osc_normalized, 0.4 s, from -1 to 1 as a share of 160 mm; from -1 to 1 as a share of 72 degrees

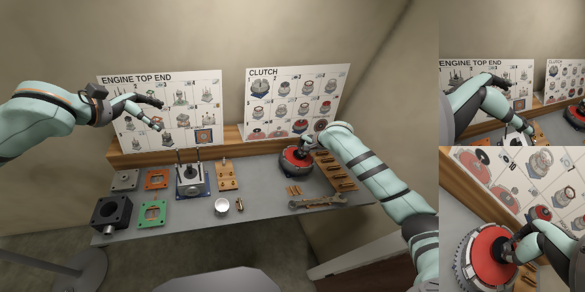R 524 -423 931, 0 0 -100, 99 -13 0, 7, tips 12 25 104, 13 52 105, 6 37 57. L 479 87 1195, 6 -78 -62, -100 -4 -4, 81, tips 13 10 103, 18 -89 104, 3 -89 105. Base. Camera 105 -13 1446, 69 -11 -71, -14 -99 1

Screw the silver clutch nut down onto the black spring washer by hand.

[-0.003, -0.001, -0.001, 0.003, 0.000, -0.643, 1.00, 0.000, 0.000, 0.000, 0.000, 0.000, 0.000, 0.001, 0.001, -0.019, 0.001, 0.002, -0.001, 0.000, 0.000, 0.000, -1.00, 0.000, 0.000, 0.000, 0.000, 0.000, 0.000, 0.000, 0.000, 0.000, 0.000, 0.000, 0.000]
